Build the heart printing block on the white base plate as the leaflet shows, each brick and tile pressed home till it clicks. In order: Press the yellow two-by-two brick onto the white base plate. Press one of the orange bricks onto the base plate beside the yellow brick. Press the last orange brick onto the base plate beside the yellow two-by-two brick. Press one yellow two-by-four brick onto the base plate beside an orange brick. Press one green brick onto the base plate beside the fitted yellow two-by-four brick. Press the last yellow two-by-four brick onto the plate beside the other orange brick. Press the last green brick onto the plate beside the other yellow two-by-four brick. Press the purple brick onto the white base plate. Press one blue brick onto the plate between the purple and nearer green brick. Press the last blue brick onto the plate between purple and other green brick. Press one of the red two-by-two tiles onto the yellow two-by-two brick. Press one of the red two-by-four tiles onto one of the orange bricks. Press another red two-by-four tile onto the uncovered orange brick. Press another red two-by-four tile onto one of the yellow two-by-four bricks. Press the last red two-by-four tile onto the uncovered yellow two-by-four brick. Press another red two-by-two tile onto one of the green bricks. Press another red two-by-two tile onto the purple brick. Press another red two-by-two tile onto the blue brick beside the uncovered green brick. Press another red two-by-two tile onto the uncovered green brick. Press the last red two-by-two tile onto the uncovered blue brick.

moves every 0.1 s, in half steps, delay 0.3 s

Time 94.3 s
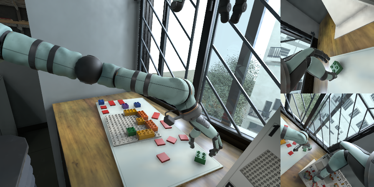C519 R524488303500600500588500547080t513490603i518589604m503590605e507457218 L556575341508598515412500547043t512488605i520433606m506433606e463521366

L497518503t500495500i500505500m500505500
Lt501491498i500505499m500504498
L494496500t500499500i500502500m500502500
Lt500495499i500503499m500503499
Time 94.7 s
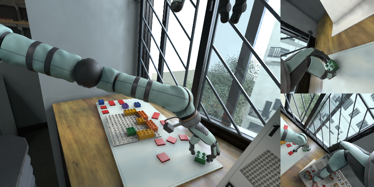C519 R524488303500600500588500547080t513490603i518589604m503590605e507457219 L557581342508599515412500547032t513483605i520438606m506438606e463523363

Lt501489498i499506499m499506499
Lt501484496i499508498m499507498
Lt501487497i499506499
Lt501489497i500506499
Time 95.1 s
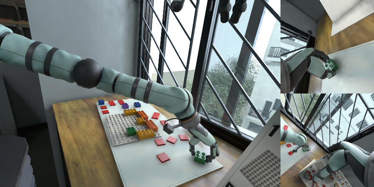C519 R524488303500600500588500547080t513490603i518589604m503590605e507457219 L557581342508598515412500547028t513481605i520440605m506440605e463523362

Lt500491498i500505499m500505499
Lt500493498i500504499m500504499
Lt500494499
Li500503500m500503499
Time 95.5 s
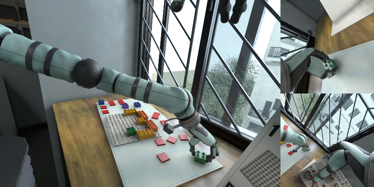C519 R524488303500600500588500547080t513490603i518589604m503590605e507457219 L557581342508598515412500547027t513480604i520440605m505440605e463523362

L496492501
L496472501t501492499
L491452503500498500500t501489498i499505499m500505499
L469448522500488500500t502479494i499511497m500510497
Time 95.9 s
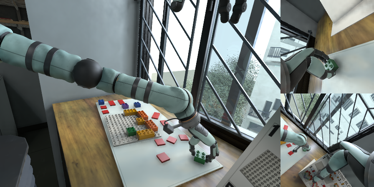C519 R524488303500600500588500547080t513490603i518589604m503590605e507457219 L557581342508598515412500547028t512481604i520440605m505440605e463523362

L443458544500480500500t503469488i498517495m499516494e466496601
L426476560500476500500t504467486i498517494m499517493
L418490566498474499500t504466485i498518494m499517493
L416498565499474502500
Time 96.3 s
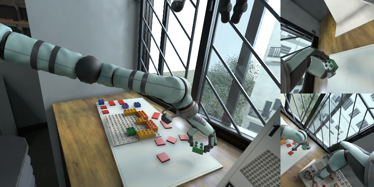C519 R525488303500600500588500547080t513490603i518589604m503590605e507457219 L553572345507598516409500542026t513480604i520441605m506441605e461522371

L418498566499474502500
L418498567499474502500
L418498567499474502500
L418498567499474502500
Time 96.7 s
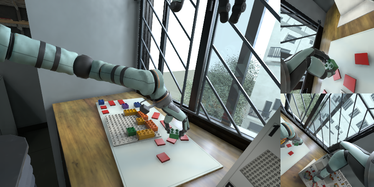C519 R524488303500600500588500547080t513490603i518589604m503590605e507457218 L536570359505598517403501523025t513479604i521441605m506441605e449523393

L418498567499474502500
L418500567499474502500
L418500567501474502500
L420498566501474502500e430480538
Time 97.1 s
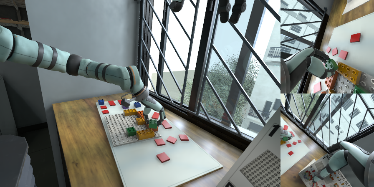C519 R524488303500600500588500547080t513490603i518589604m503590605e507457218 L518570374502598517400501504025t512479604i521441605m506441605e433524407

L420498566499474502500
L423500563499476502500
L432506555499478502500
L451518540499482502500
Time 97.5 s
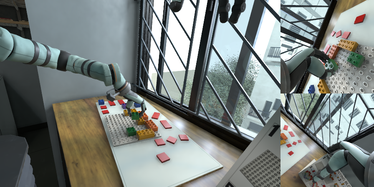C519 R524488304500600500588500547080t513490603i518589604m503590605e507457218 L501571389498598517401501484025t512479604i521441605m506441605e417522416

L470530524501488502500
L486532513501494502500
L495526503
L499512498
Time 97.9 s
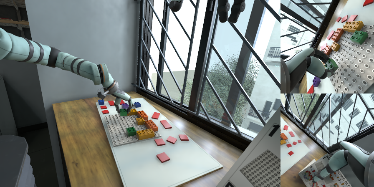C519 R524487304500600500588500547080t513490603i518589604m503590605e507457219 L487575400495598517405500469025t512479604i521441605m506441605e402519421

hold
L498498499
hold
hold
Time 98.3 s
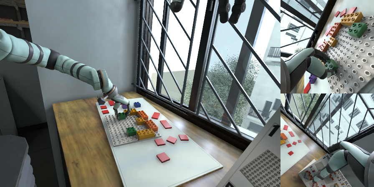C519 R524488304500600500588500547080t513490603i518589604m503590605e507457219 L487579400494598516405500468025t512479604i521441605m506441605e402521420

L502498501500492500500
L505500504500486500500
L505500504
L503500503
L501504502
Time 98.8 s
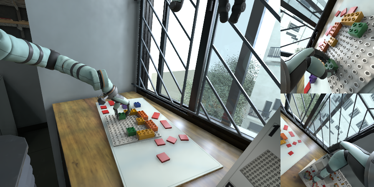C519 R524488304500600500588500547080t513490603i518589604m503590605e507457219 L487579400494598516406500466025t512479604i521441605m506441605e402522420

L500506500
L498510499
L498514499
L498514499t506466485
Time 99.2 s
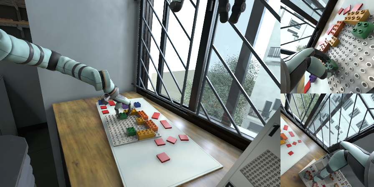C519 R524488303500600500588500547080t513490603i518589604m503590605e507457219 L488579401493598516407500462025t512480604i521442605m506441605e403523420

L498514499500500500500
hold
L498514499t504466485i497516495
hold
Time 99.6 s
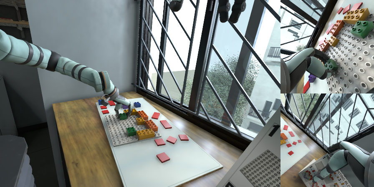C519 R524488303500600500588500547080t513490603i518589604m503590605e508457219 L488580401493598516407500462025t512480604i521442605m506442605e403523419

hold
hold
L498504501t504473491i499512497m500512496
L498496501t501490498i500504499m500504499
L498494501t500501500i500499500m500499500
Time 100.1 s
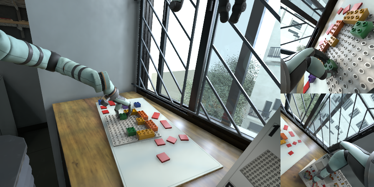C519 R524488303500600500588500547080t513490603i518589604m503590605e508457219 L488580401494598517407501462025t511480604i519443604m505442605e403524419

Lt499501500
L496494499t499501500i500498500m500498500
L496490499m500499500
L498472499t500503499i500496500m500496500
